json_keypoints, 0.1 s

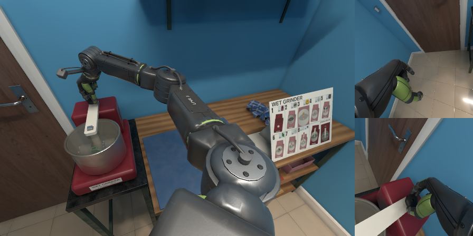R 678 -386 272, 0 2 -100, 99 -12 0, 32, tips 15 22 124, 24 68 126, 7 70 125, -10 43 56, -22 42 51. L 379 356 328, 0 -1 -100, -100 1 0, 36, tips 15 -12 124, 15 -82 125, 7 -43 74, -10 -40 66, -21 -39 60. Base. Head -61 40. Camera 64 -74 637, 37 -67 -64, -88 -48 0
{"right": {"points": [677.4, -388.9, 391.6, 651.9, -383.4, 271.7, 703.1, -389.5, 271.6], "thumb": [15.1, 22.3, 124.4], "index": [24.3, 68.0, 125.6], "middle": [7.0, 69.6, 125.4], "ring": [-10.3, 42.9, 56.1], "little": [-22.0, 41.8, 51.3]}, "left": {"points": [379.3, 356.8, 447.6, 351.2, 356.5, 327.6, 407.5, 355.8, 327.6], "thumb": [15.0, -11.6, 124.3], "index": [14.8, -82.3, 125.4], "middle": [6.6, -43.3, 74.1], "ring": [-9.7, -40.0, 65.9], "little": [-21.1, -38.8, 59.7]}, "base": [0.0, 0.0, 0.000], "head": [-1.066, 0.693]}

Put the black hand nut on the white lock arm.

{"right": {"points": [677.7, -388.9, 391.2, 659.4, -384.3, 271.3, 695.7, -388.6, 271.2], "thumb": [18.3, 38.9, 120.8], "index": [22.8, 59.2, 123.5], "middle": [6.3, 61.2, 123.2], "ring": [-10.7, 42.5, 55.7], "little": [-21.6, 41.7, 51.2]}, "left": {"points": [379.4, 356.8, 447.7, 351.5, 356.5, 327.6, 407.6, 355.8, 327.7], "thumb": [15.1, -10.9, 124.3], "index": [14.8, -82.2, 125.4], "middle": [6.6, -43.2, 73.8], "ring": [-9.8, -40.0, 65.8], "little": [-21.2, -39.3, 59.4]}, "base": [-0.2, -0.1, 0.000]}
